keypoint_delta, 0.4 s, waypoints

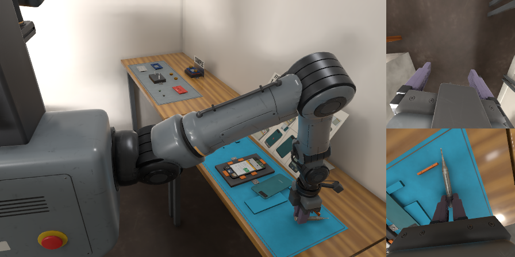R 365 722 598, 8 100 2, 18 0 -98, 15. L -365 800 838, 0 100 0, 98 0 19, 94. Base. Camera 1572, 2 55 84, 100 -3 0

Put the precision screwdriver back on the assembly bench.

R508515502481500491479500500 L500500500 B500500500
